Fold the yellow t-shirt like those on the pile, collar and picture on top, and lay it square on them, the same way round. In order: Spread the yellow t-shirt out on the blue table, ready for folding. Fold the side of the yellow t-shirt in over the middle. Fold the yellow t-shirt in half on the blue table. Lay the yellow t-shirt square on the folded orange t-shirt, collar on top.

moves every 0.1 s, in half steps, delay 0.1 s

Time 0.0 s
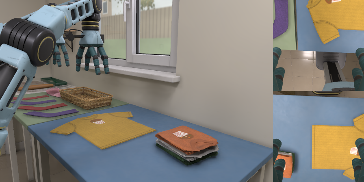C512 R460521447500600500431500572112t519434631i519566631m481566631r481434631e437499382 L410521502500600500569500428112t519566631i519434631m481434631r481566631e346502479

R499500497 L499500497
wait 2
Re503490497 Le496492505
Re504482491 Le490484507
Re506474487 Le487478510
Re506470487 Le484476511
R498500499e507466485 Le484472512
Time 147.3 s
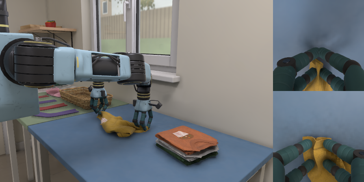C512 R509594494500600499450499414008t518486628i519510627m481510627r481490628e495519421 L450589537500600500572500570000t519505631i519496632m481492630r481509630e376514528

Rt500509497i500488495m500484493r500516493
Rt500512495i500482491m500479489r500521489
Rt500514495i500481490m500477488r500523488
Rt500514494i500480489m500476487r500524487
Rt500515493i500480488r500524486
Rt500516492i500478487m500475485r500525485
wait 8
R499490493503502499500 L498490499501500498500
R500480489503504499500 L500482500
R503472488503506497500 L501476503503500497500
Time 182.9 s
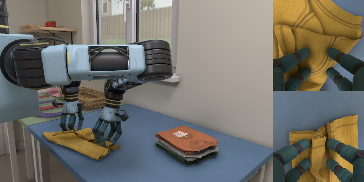C512 R471589446483597484431476431025t518479631i519521631m481521631r481479631e510509389 L432590475500600500525500597026t518521631i519479631m481479631r481521631e380513527

R495470496506496496500 L501466494
R497482497 L500480496
R498492499
hold
hold
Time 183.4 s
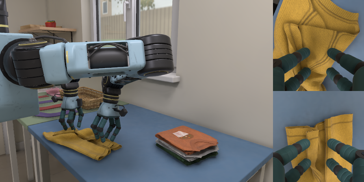C512 R471585445485598486432479430025t518479631i519521631m481521631r481479631e511507388 L432585474500600500527500596026t518521631i519479631m481479631r481521631e381511527

hold
R500508500497502501500 L498508499
R500518500497502503500 L497520501500498500500
R502524501494504504500 L498526504500496500500
R501524503 L498526505
R501520503497504503500 L498522505501496498500
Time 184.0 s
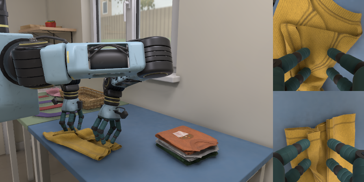C512 R471588446483597484431477431025t518479631i519521631m481521631r481479631e510508389 L432589474500600500526500597026t518521631i519479631m481479631r481521631e381512527

R502516501497504503500 L498518505
R502512501 L498514505
R502508501 L499510506
L499506506
R500502500 L499502506
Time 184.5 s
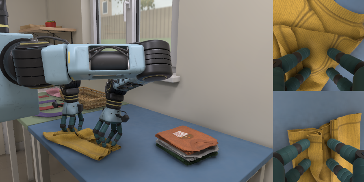C512 R472591446481597482430474433025t518479631i519521631m481521631r481479631e510510390 L432592476500600500525500597026t518521631i519479631m481479631r481521631e380514527

R499502502 L499500508r500499500
R501500503 L500500511
R501500503 L501500512
R503500503t500499500 L501500513
R503500503 L502500516
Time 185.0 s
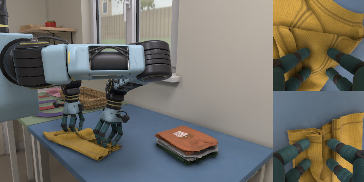C512 R472592447481597482431474433025t518480631i519521631m481521631r481479631e510510391 L432592478500600500525500597026t518521631i519479631m481479631r481520631e378514528

R505500504 L501500518r500501500
R505500504 L503500519
R506500505 L502500521
R506498505 L503500523
R506498505 L502500525
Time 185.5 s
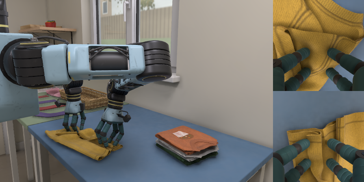C512 R474592448481597482431474433026t518479631i519521631m481521631r481479631e510510391 L433592482500600500525500597026t518521631i519479631m481479631r481521631e377514528

R508500508 L504500526
R508500508 L504500526
R508500508 L505500528r500501500
R508498508 L505500528
R509500509 L503498528
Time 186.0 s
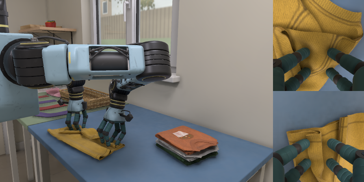C512 R475592450481597482431474433026t518479631i519521631m481521631r481479631e510511392 L434592488500600500525500597026t518521631i519479631m481479631r481521631e374514529

R509500509 L503498528
R508500508 L503500528
R508498508 L503500528
R508498508 L503500528
R508498508 L505500528
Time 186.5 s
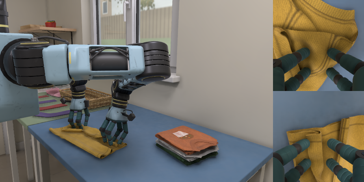C512 R478592452481597482431474433026t518479631i519521631m481521631r481479631e510511393 L435592495500600500524500597026t518521631i519479631m481479631r481521631e371513529

R508500508 L504500526
R508500508 L504500526
R508500508 L503500523
R508500508 L503500523
R506500505 L502500521
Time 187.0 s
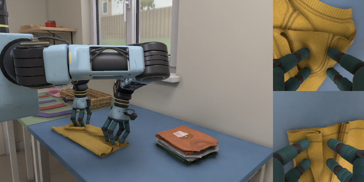C512 R479592454481597482430474433026t518479631i519521631m481521631r481479631e509511395 L436592500500600500525500597026t518521631i519479631m481479631r481521631e369513530

R505500504 L503498519
R505498504 L502498516
L501498513
R504500502 L500500511
R502500501 L500500511
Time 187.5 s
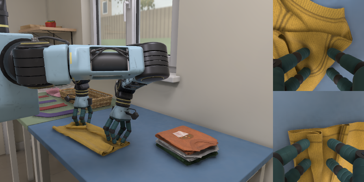C512 R481592455481597482431474433026t518479631i519521631m481521631r481479631e509511395 L436592504500600500525500597026t518521631i519479631m481479631r481521631e368513530

R502500501
L499500506
R500498500 L499498502
R500494500501498498500t500500499r500499500 L499494502
R498488499 L498488499500502500500
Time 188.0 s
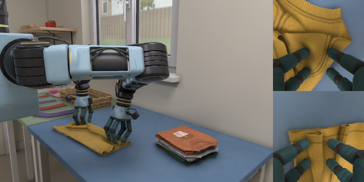C512 R481591455481597482431474433026t518479631i519521631m481521631r481479631e509511395 L436592505500600500525500597026t518521631i519479631m481479631r481521631e368513530

R499484497503496497500 L498482499500504500500e502486501
R499478497506494496500t500500501 L499476497500506500500
R499472497506492496500t500500501 L499470497500508500500
R497466497509490495500 L499466497500510500500
R498460499509490495500 L498460499500510500500
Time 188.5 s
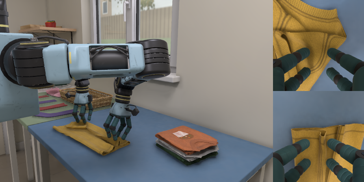C512 R481587455485598485433479429026t518479631i519521631m481521631r481479631e510508393 L436587505500600500529500596026t518521631i519479631m481479631r481521631e367510530

R498456499510488493500 L498454499500512500500
R496456498510488493500 L499454497500512500500
R497468497507492494500 L498466499
R499482497
L500492500500502500500
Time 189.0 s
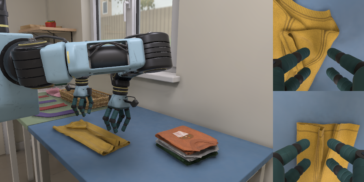C512 R481579455490599490437486423026t518479631i519521631m481521631r481479631e510505390 L436579505500600500535500594026t518521631i519479631m481479631r481521631e366508530

hold
hold
hold
R494496493503494499500 L504496495500506500500
R492494488503488497500t500501500i500499500m500498500r500501500 L510494493500512500500t500499500i500501500m500502500r500499500
R490492483505482498500m500499500 L517490492500516500500m500501500
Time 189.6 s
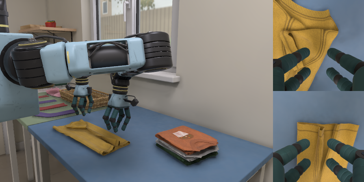C512 R481579455490599491439487422026t518479631i519521631m481521631r481479631e510504389 L437579505500600500538500593026t518521631i519479631m481479631r481521631e366507530

R490492478505480498500 L519488491500520500500
R488492477506478496500r500501500e501488483 L522488490500522500500r500499500
R486492476506476496500t500501500m500499500 L525488489500524500500t500499500m500501500
R487490475506474496500i500499500r500501500 L527488488500524500500i500501500r500499500
R487490475506474496500 L527488488501526498500
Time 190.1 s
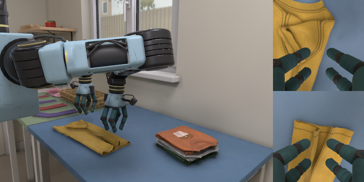C512 R479577451494600493450491414024t518480631i519520631m481520631r481480631e510503386 L441577504500600499550501587024t518520631i519480631m481480631r481520631e370506529

R487490475506472496500i500499500r500501500 L529488484501528498500t500496499i500506499m500506499r500494499
R485492474506470496500t500501500m500499500 L532488483501530498500t500499500i500500501m500501500r500499500
R484494473506470496500i500499500r500501500 L532488482500532500500t500496499i500505499m500505499r500495499
R484494473504470495500 L534488482500534500500t500501500i500499500m500499500r500501500
R485494476503468497500r500501500 L535490481500536500500
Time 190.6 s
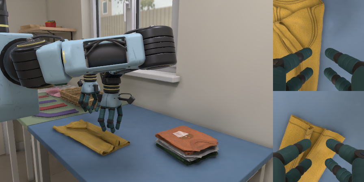C512 R476576445498600498471497404021t518482631i519519631m481518631r481481631e511502380 L449574500500600500569500573017t518517631i519483631m481484631r481517630e379506527

R485494476503466497500 L536492479501536498500r500502501
R484496477503466499500 L537494475501536498500
R484498477503466499500 L538496473501538498500
R484498477502466501500 L541498472500540500500
R483500479500464500500 L542500470500542500500
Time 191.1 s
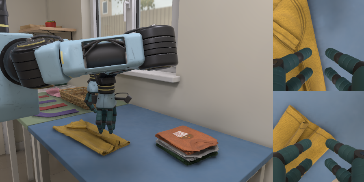C512 R473575440500600500496500400021t518482631i519519631m481518631r481482631e511502376 L457573496500600500586500551020t518518631i519482631m481482631r481518631e388506524

R485502480500462500500 L545500468500544500500
R483504479500462500500 L546502466501546498500
R483504479500460500500e499494493 L549502463499546497500
R482504481500460500500e500496496 L550504461499548497500
R484506482500462500500 L550504461499548497500
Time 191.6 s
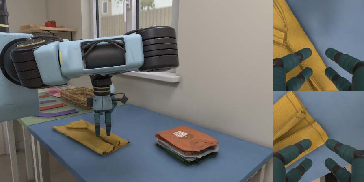C512 R470576436500600500524500403021t518482631i519519631m481518631r481482631e511502374 L467573489499600500598501520020t518518631i519482631m481482631r481518631e399507518

R485508485500464500500 L548506460501546498500
R487508485500466500500 L547506459501546498500
R488508488500468500500 L544506460501544498500
R491508491500472500500 L540508463501540498500
R492508494500474500500 L535508465501538498500
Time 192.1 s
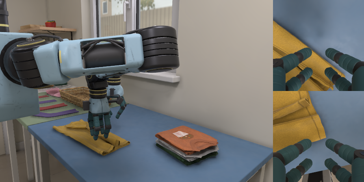C512 R467577433500600500546500411021t518482631i519519631m481518631r481482631e511503373 L477575481499600500599501489020t518518631i519482631m481482631r481518631e407509511

R494508495500478500500 L531508466500536500500
R495510498500480500500 L528510467498534499500
R496510498500484500500 L525510468499530497500
R497510501500484500500 L524512471499528497500
R497510501500486500500 L521514472501526498500
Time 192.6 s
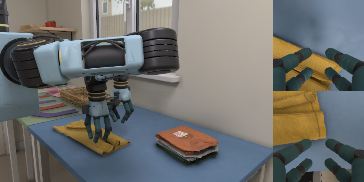C512 R467580432500600500561500421021t518482631i519519631m481518631r481482631e511504374 L485577473500600500592500461020t518518631i519482631m481482631r481518631e415512502

R496512500500486500500 L519516471501526498500
R496512500501488498500 L517516472501524498500
R496512500501490498500 L514516473501524498500
R496512500500490500500 L511516476500520500500
R497512501500492500500 L511516476500520500500
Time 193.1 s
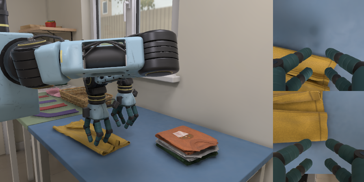C512 R466582432500600500568500427021t518482631i519519631m481518631r481482631e511505375 L489581467500600500583500445020t518518631i519482631m481482631r481518631e419514495

R497512501500492500500 L508516477500518500500
R497512501500494500500 L507516479501516498500
R496512500500496500500 L504516480501514498500
R496510500500496500500 L504514482498512499500
R496510500 L503514484498510499500
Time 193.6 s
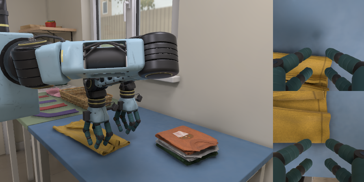C512 R466585433500600500572500430021t518482631i519519631m481518631r481482631e511506376 L492585463500600500576500435020t518518631i519482631m481482631r481518631e422516491

R497508501 L501512487500508500500
L500508491
R497502501 L498502495500504500500
hold
hold
